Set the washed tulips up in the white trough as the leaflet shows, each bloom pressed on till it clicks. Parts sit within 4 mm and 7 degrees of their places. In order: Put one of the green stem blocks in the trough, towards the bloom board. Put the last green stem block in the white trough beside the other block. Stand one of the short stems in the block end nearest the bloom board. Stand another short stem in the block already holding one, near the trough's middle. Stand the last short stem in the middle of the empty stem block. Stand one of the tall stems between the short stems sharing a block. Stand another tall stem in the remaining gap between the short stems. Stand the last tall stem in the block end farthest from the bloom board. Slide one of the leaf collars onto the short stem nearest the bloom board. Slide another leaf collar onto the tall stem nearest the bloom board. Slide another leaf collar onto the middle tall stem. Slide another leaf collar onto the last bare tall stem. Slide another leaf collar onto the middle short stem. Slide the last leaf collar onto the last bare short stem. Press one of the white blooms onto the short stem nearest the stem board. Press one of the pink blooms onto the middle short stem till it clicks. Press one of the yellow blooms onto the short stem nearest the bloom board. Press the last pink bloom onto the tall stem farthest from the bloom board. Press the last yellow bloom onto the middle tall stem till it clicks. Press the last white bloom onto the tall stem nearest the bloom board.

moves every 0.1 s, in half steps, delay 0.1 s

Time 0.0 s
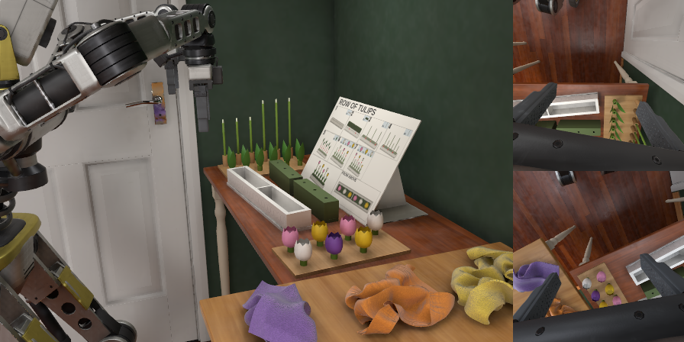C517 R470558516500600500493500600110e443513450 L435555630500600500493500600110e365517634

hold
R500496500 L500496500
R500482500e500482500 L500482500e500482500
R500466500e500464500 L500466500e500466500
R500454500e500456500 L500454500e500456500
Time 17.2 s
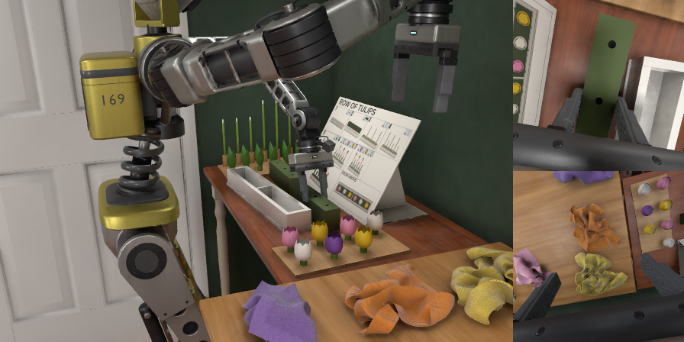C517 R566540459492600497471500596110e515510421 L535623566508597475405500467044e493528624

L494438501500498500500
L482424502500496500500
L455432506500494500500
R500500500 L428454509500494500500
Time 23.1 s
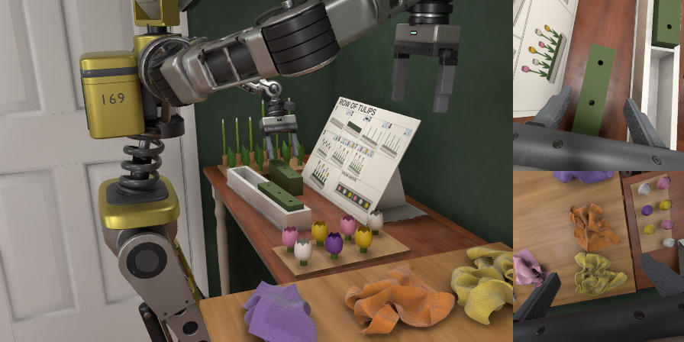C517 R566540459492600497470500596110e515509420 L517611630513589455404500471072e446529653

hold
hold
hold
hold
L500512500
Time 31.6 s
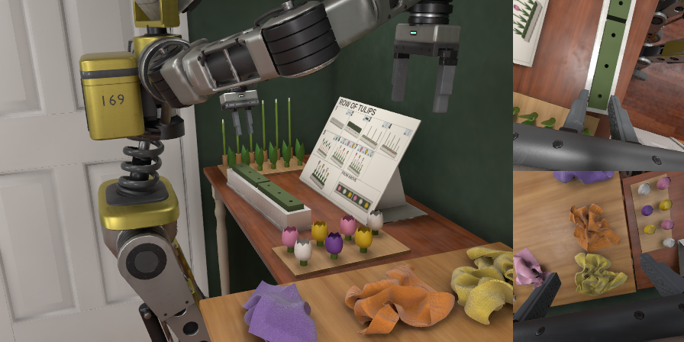C517 R566540458492600497470500596110e515509421 L487590634512595472408500460028e409527651

L483482610516500509500
L483488610517500507500
L483496610517500507500
L482502611517500507500
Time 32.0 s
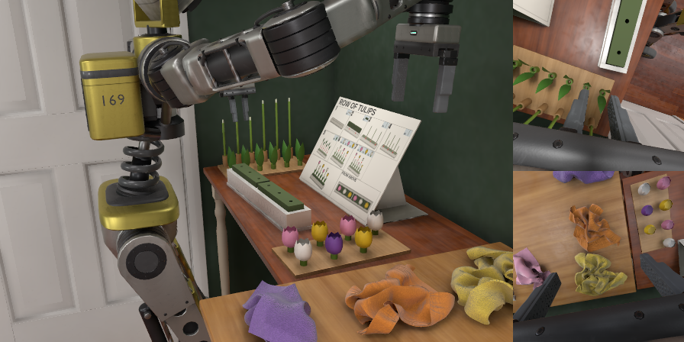C517 R566540459492600497470500596110e515509421 L483586658507598484408500460028e409527651

L483506607516500509500
L486510599517502507500
L487512576514502505500
L492512550509500504500
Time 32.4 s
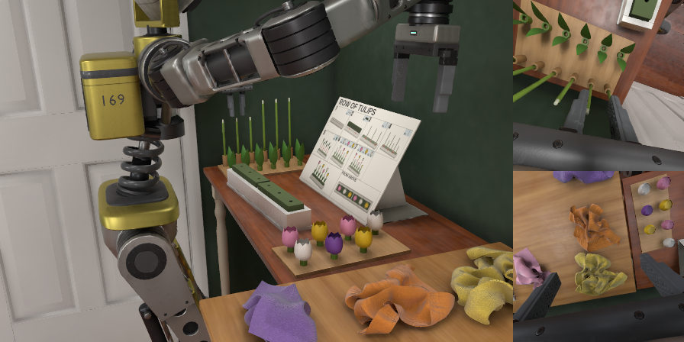C517 R566540459492600497470500596110e515509421 L479587681502600496408500460028e414526652

L498508525
hold
hold
hold
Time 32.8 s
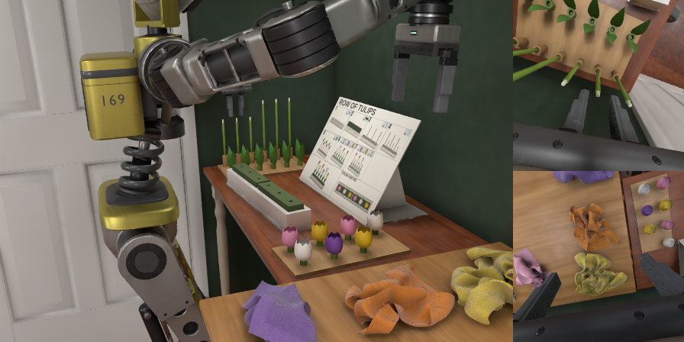C517 R566540459492600497471500596110e515509421 L478588688500600500408500460028e416526653

hold
L500516500
L500534500
L502548501
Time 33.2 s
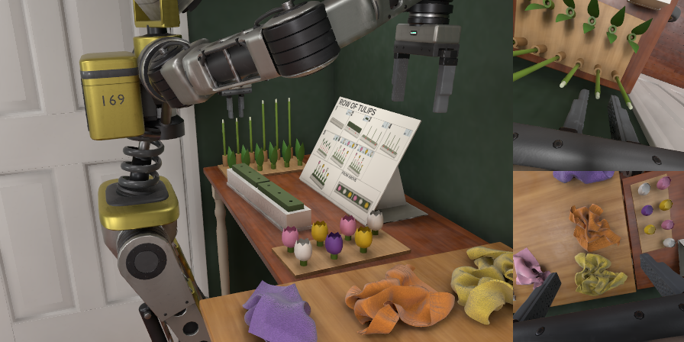C517 R566540458492600497471500596110e515509421 L478591688500600500408500460028e416526653

L502554501
L500548500
L500534500
L500518500
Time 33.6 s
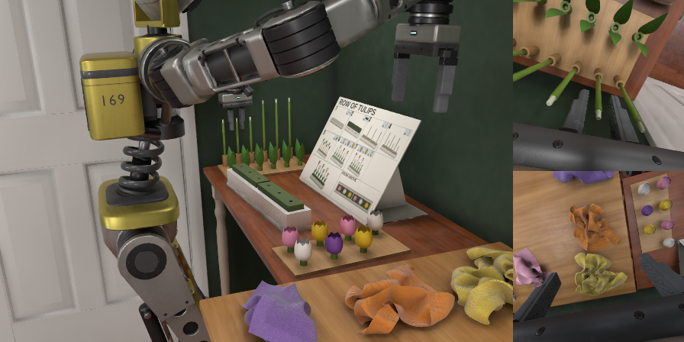C517 R566540459492600497470500596110e515509421 L478601688500600500408500460028e418527653

hold
hold
L500500500500500500472
hold
hold
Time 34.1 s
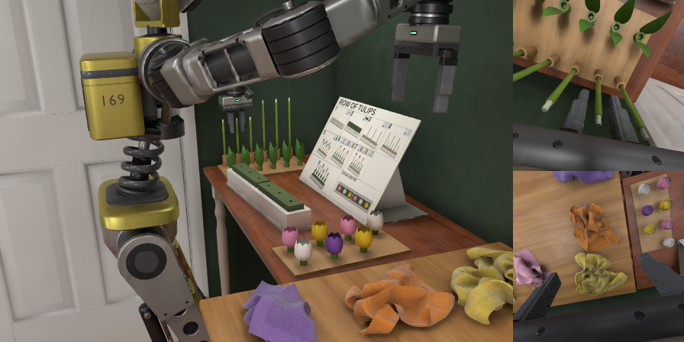C517 R566540458492600497470500596110e515509421 L478603688500600500408500460028e418528653

hold
hold
hold
L500480500
L500456500
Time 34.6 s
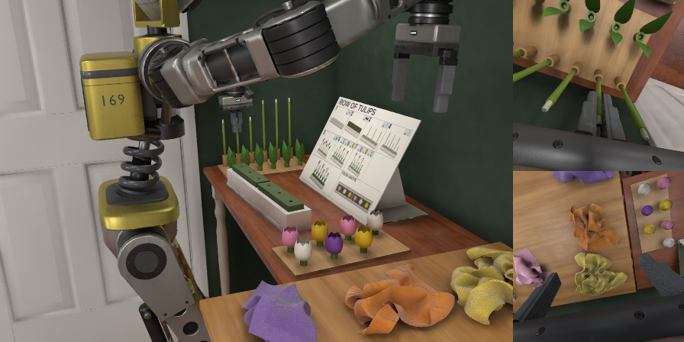C517 R566540459492600497470500596110e515509421 L478602688500600500408500460007e419528653

L498434499500498500500
L502418494500494500500
L508416471500488500500
L517424444500482500500
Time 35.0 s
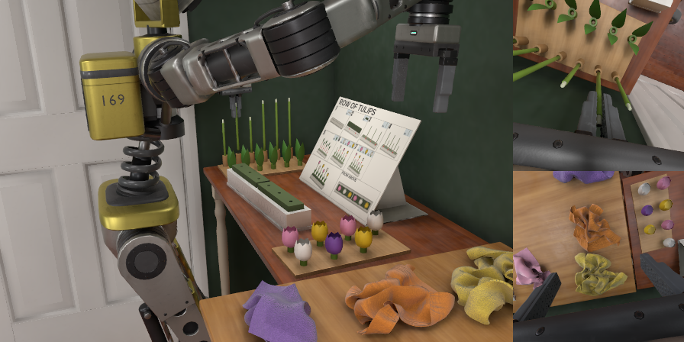C517 R566540459492600497471500596110e515509421 L479587687500600500410500457007e415526653

L523442421499478502500
L527460407499478502500
L530474399500480500500
L529482397498478499500
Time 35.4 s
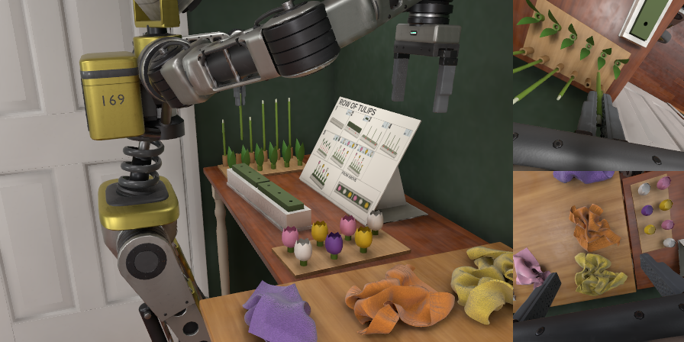C517 R566540458492600497471500596110e515509421 L484575669500600501418501443007e414526652

L531488395497478501500
L531492395497478501500
L531496395498478499500
L531498395500478500500e549492507
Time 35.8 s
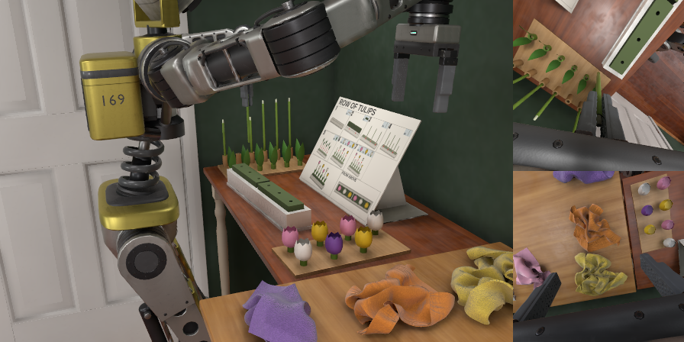C517 R566540459492600497470500596110e515509421 L490572646500600500428500430007e418525653

Re498498499 L532498396499478502500e560488507
L532500396497478501500e567488505
L529502397498478499500e576490499
L529504397500478500500
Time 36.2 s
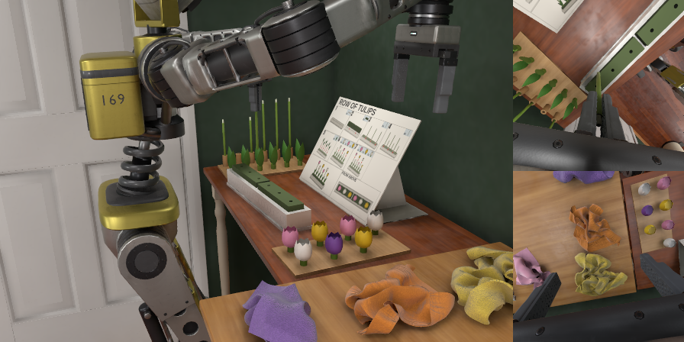C517 R566540458492600497471500596110e515509421 L497572623500600500441500420007e431523655

L529504397498478499500
L529506397498478499500
L529508397498478499500
L531510398500478500500e602490463
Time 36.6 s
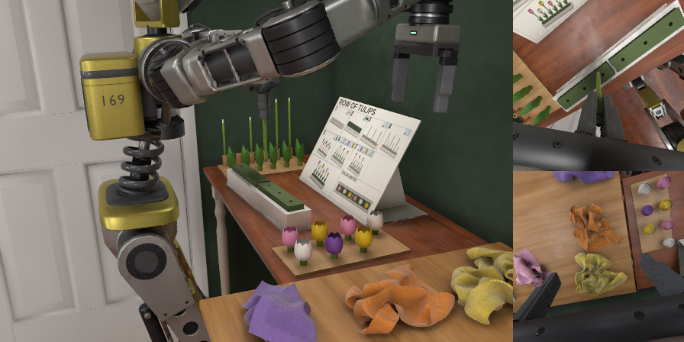C517 R566540459492600497470500596110e515509421 L504573600500600500455500411007e451521652

L531512398500478500500e602490453
L531514398498478499500e597494443
L529518397498478499500e593500435
L530520399498478499500
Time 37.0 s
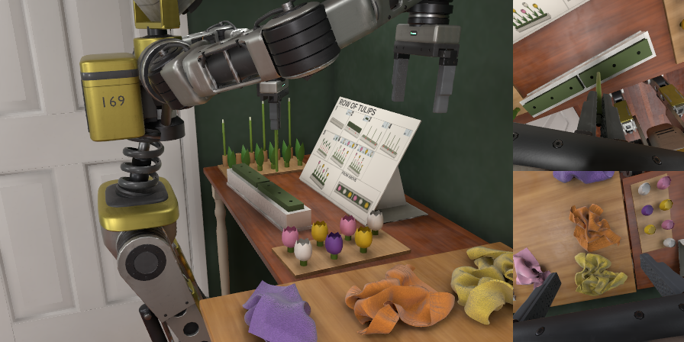C517 R566541458492600497471500596110e515509421 L511576577500600500470500405007e474520642

L528524405498478499500
L525530413500480500500
L518530435500486500500
L512524462498490499500
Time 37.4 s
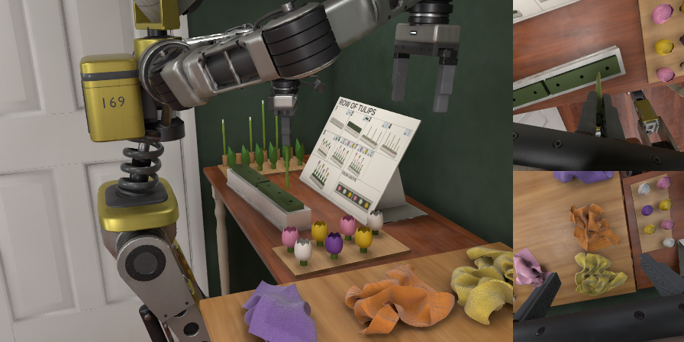C517 R566540458492600497470500596110e515509421 L516582556499600501485501401007e492522626

L506514485
hold
L500500500
hold
hold
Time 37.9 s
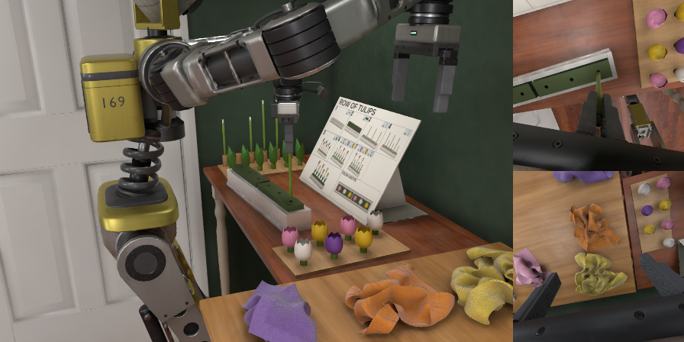C517 R566540458492600497470500596110e515509421 L517585553500600500488500401007e495524621

hold
L500504500
L502510501
L502512501
L500512500
L500512500
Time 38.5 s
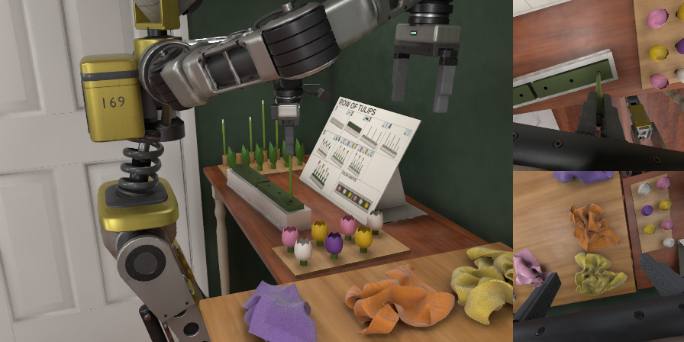C517 R566540458492600497470500596110e515509421 L518586553500600500488500401007e495525621

L500512500
L500510500
L500506500
hold
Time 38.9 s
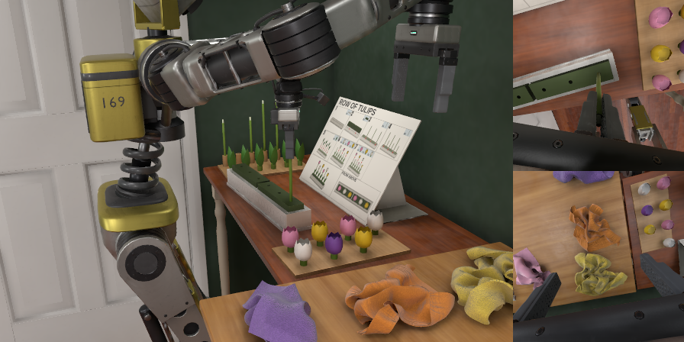C517 R566540458492600497470500596110e515509421 L518589553500600500488500401007e495526621

hold
Re499492497 L500514500
L500526500
L500536500
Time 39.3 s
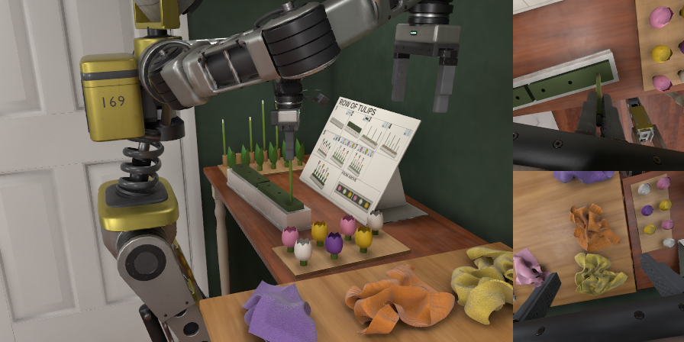C517 R566540458492600497470500596110e515509421 L518590553500600500488500401007e495526621

L500540500
L500536500
L500528500
L500516500
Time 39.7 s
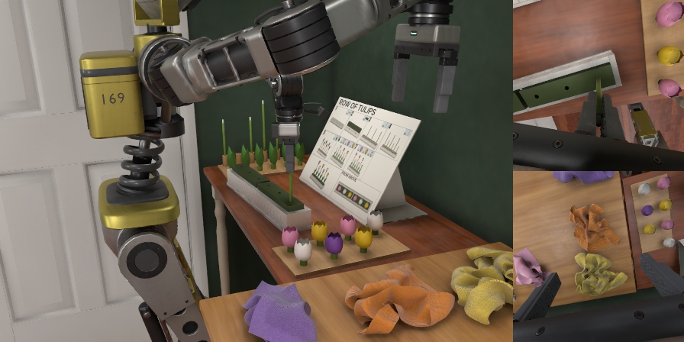C517 R566540458492600497471500596110e515509420 L518598553500600500488500401007e495530621

L500504500500500500517
hold
hold
hold
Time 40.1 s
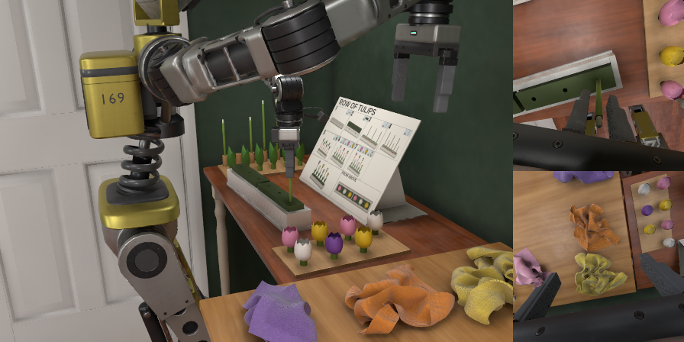C517 R566540458492600497471500596110e515509420 L518600553500600500488500401024e495531620

hold
hold
hold
L500480500
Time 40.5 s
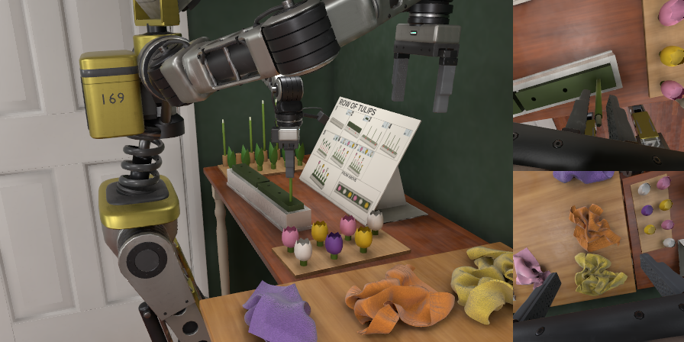C517 R566540458492600497470500596110e515509420 L518600553500600500488500401024e495531620

L500458500
L500436500
L499424504500502500500
L495434525500512500500
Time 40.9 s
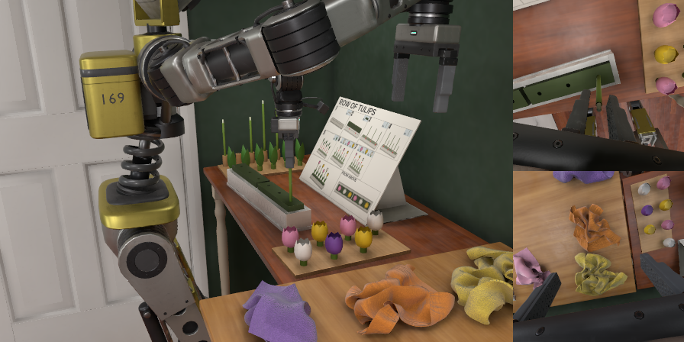C517 R566540459492600497470500596110e515509420 L518592553500600500488500401024e495527621

L489452551500522500500
L485472579500528500500
L481488599502532501500
L479496605502534501500
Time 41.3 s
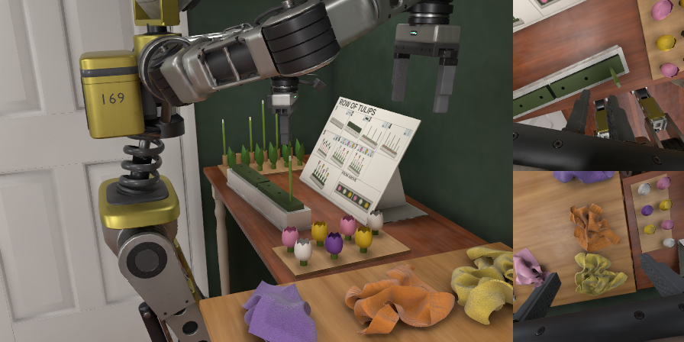C517 R566540458492600497470500596110e515509420 L516581564500600499474500403024e487521631

L479500605500534500504
L479502605500534500500
L479504605502534501500e407496551
L479504605502534501500
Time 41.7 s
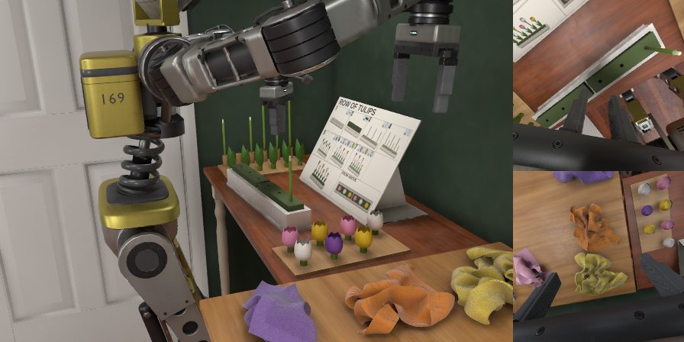C517 R566540458492600497471500596110e515509420 L511580587500600499450500413028e468522646

L479504605500534500500
L478506606500534500500
L479506605502534501500
L479506605502534501500
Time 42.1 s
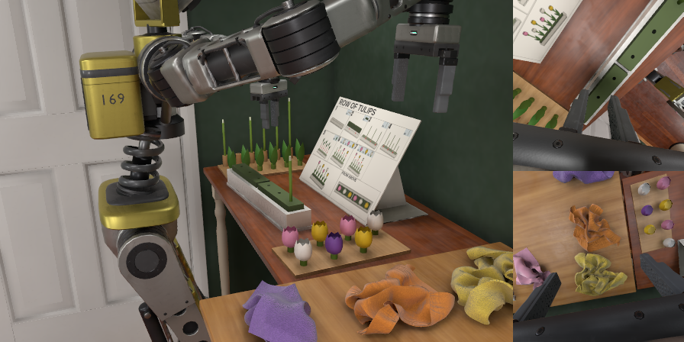C517 R566540459492600497471500596110e515509421 L506581611500600499430500429028e448523653

L479506605502534501500
L479506605501534498500
L479506605501534498500
L479506605502534501500
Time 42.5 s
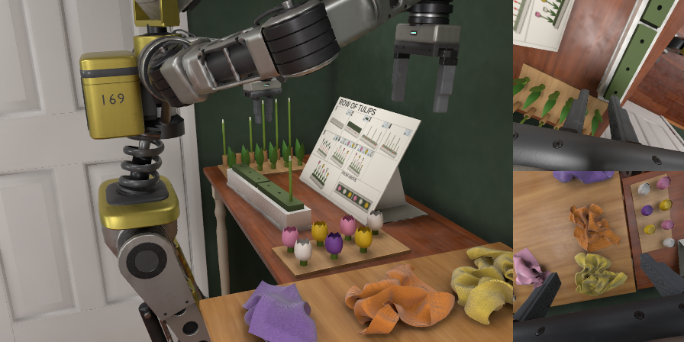C517 R566540458492600497471500596110e515509421 L502583634500600500414500449028e432525655

L479508605502536501500
L479508605500536500500
L479508605500534500500
L479508605503534499500
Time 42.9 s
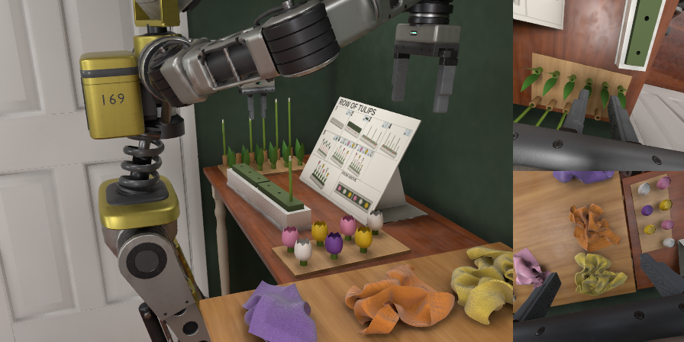C517 R566540458492600497471500596110e515509421 L497584657500600500404500474028e425526654

L481510603503534499500
L483510600500532500500
L483510592500530500500e519496504
L488510571503524499500e518496502
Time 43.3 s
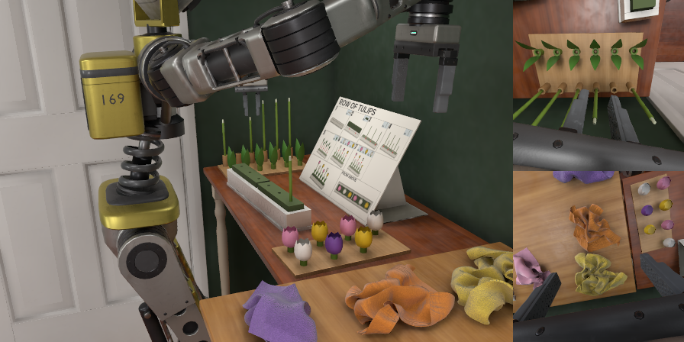C517 R566540458492600497470500596110e515509421 L492586680500600500400500498028e425526654

L493508546503516499500e515500503
L498504521502510501500e508502503
L501500506e502500501
L500500500500500500500e500498500
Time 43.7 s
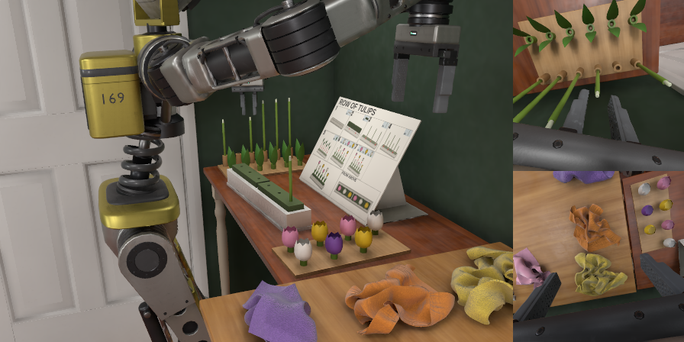C517 R566540458492600497471500596110e515509420 L490588692500600500401500512028e428526655

hold
hold
hold
hold
L500518500
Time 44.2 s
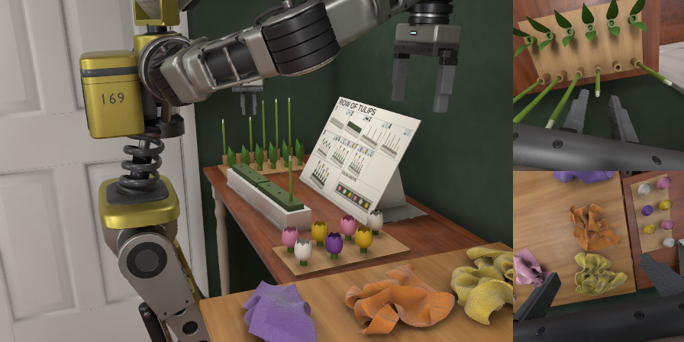C517 R566540459492600497470500596110e515509420 L490588692500600500401500512028e428525655

L502534501
L502538501
L501534498
L501520498
